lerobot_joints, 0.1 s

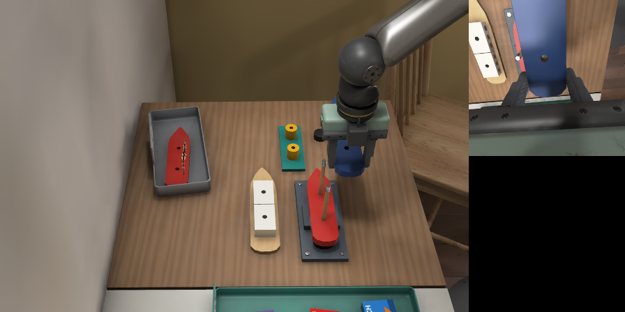R joints 15 28 28 98 -16 59 -72, 549 45 171, -3 -2 -100, -100 0 3, 53. Torso joints 467. Base. Camera 743 828 929, 2 -72 -69, -100 -1 -2
{"j1.pos": 15.5, "j2.pos": 27.9, "j3.pos": 27.6, "j4.pos": 98.4, "j5.pos": -15.7, "j6.pos": 59.2, "j7.pos": -72.3, "grip.pos": 48, "t1.pos": 466.7, "forward.pos": 0.0, "left.pos": 0.0, "turn_left.pos": 0.0}

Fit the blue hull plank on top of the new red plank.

{"j1.pos": 9.3, "j2.pos": 32.2, "j3.pos": 27.2, "j4.pos": 91.3, "j5.pos": -17.5, "j6.pos": 63.1, "j7.pos": -67.2, "grip.pos": 39, "t1.pos": 466.7, "forward.pos": -0.2, "left.pos": 0.0, "turn_left.pos": 0.0}
